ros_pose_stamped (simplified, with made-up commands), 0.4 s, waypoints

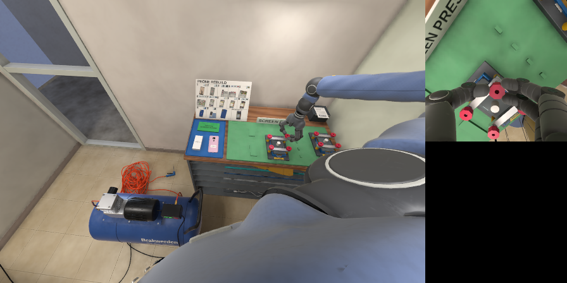R 472 -778 90, 1 1 -100, -100 -9 -1, 20, tips 0 -23 159, 15 18 159, -15 22 160. Base. Head -28 52. Camera 119 -47 878, 54 -28 -79, -47 -88 -1
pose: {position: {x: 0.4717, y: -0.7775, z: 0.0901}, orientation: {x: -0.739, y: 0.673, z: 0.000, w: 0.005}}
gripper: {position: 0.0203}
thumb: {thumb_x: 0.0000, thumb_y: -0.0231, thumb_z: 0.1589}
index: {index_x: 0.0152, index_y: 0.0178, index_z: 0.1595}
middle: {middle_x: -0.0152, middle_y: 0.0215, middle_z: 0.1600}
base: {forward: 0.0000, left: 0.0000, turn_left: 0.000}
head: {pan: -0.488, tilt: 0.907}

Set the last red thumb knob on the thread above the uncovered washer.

pose: {position: {x: 0.4737, y: -0.7822, z: 0.0832}, orientation: {x: -0.739, y: 0.674, z: 0.000, w: 0.004}}
gripper: {position: 0.0049}
thumb: {thumb_x: 0.0000, thumb_y: -0.0194, thumb_z: 0.1574}
index: {index_x: 0.0152, index_y: 0.0152, index_z: 0.1584}
middle: {middle_x: -0.0152, middle_y: 0.0167, middle_z: 0.1581}
head: {pan: -0.487, tilt: 0.907}
